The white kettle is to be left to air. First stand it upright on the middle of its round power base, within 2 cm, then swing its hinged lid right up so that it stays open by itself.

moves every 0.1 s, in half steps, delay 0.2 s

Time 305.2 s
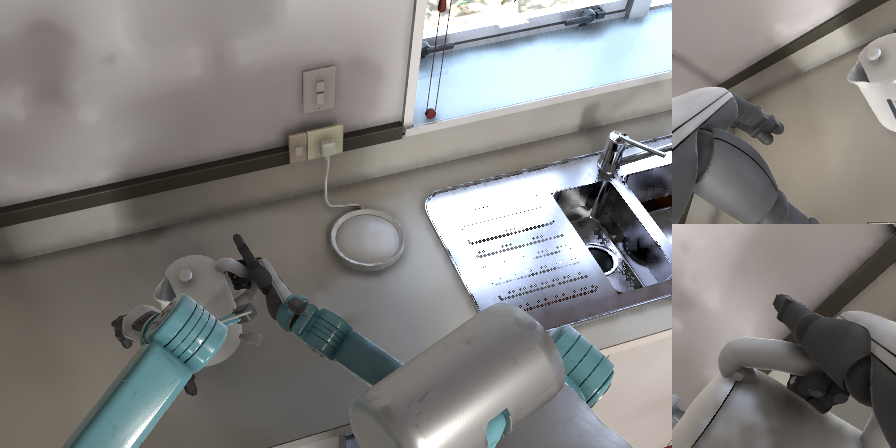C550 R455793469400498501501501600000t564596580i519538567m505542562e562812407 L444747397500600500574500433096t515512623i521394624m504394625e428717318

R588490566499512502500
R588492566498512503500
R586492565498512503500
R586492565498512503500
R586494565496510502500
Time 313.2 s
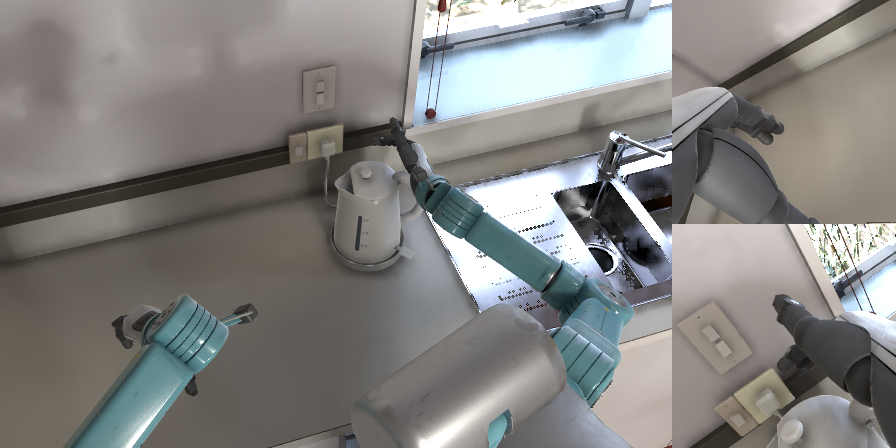C550 R520776523412530536538500592000t564596580i521589627m504607625e610784442 L444747397500600500574500433096t515512623i521394624m504394625e428717318

Ri500506500
Rt502498502m500498500
Rt512478514i499504499m500483499
Rt506447533i497506498m500453485
Rt478419542i495508498m501445465
Rt444413529i496507498m502458454
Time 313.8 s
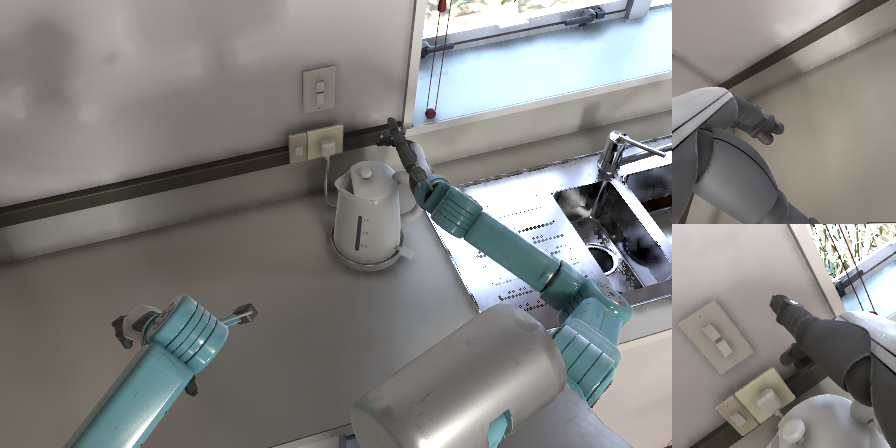C550 R520776523412530536538500593000t571585588i520598626m504596625e610784442 L444747397500600500574500433096t515512623i521394624m504394625e428717318

Rt450441513m502482464
Rt466468499m501495482
Rt487488497m500499494
Rt493495498
R498506499498498499500t496508501i499495502
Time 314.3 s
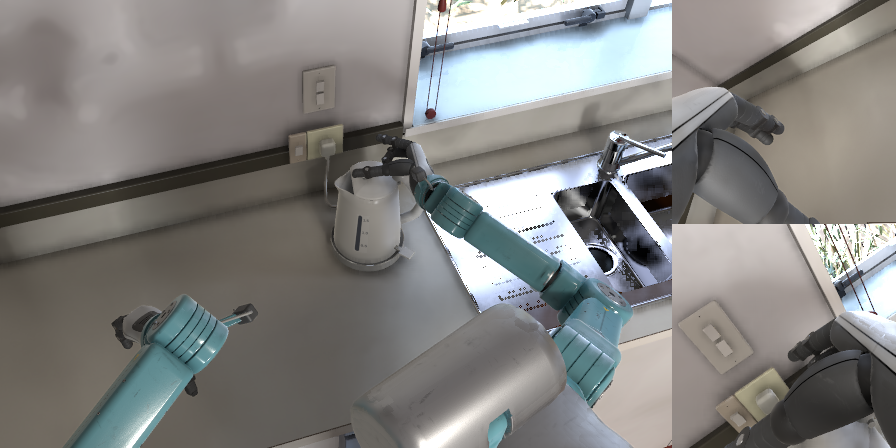C550 R520776523412530536538500593069t520491624i516606624m506544576e610784442 L444747397500600500574500433096t515512623i521394624m504394625e428717318

R497514500498494496500t498515501i500489502
R497524500498492493500t499516501i500489501
R499530502497494490500t500512500i500488500
R500532500497498490500t500511500i500489500
R500530500498500493500t500514500i500488500
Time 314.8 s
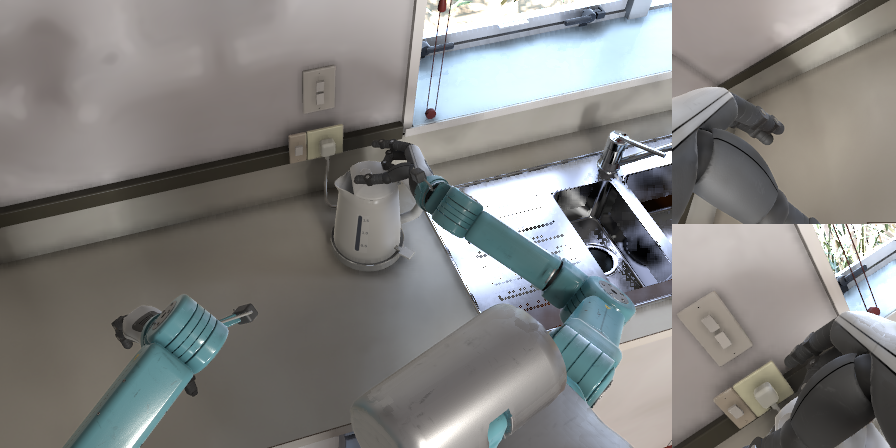C550 R520780523411533532534500594050t515504625i515594625m506544575e611783443 L444747397500600500574500433096t515512623i521394624m504394625e428717318

R500526500t500514500i500488500
R500522500t500511500i500488500
R500516500t500509500i500488500
R500510500t500508500i500488500
R500508500t500509500i500488500e502496501
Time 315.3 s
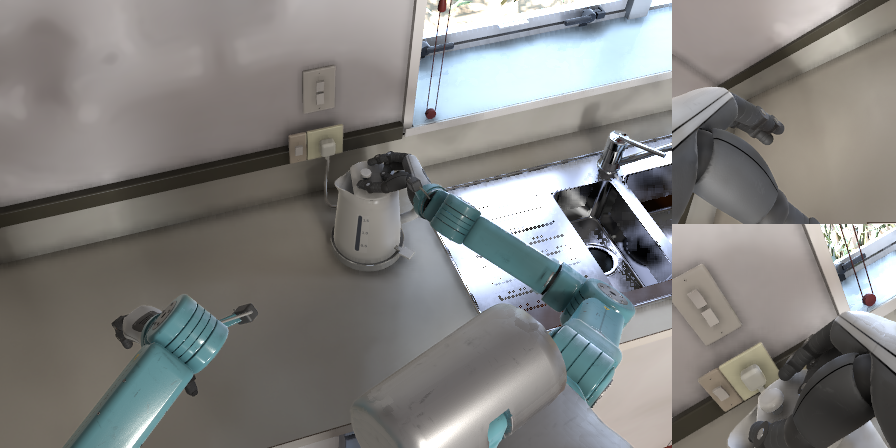C550 R520787523413537531534500594024t515521625i515576625m506544575e610785441 L444747397500600500574500433096t515512623i521394624m504394625e428717318

Rt500503499i500495499m500500499e503496502
R500508500t501516495i502483495m500500497
Rt503528489i505472488
Rt503532486i505470486m500500497
Rt503528487i505475488m501500497
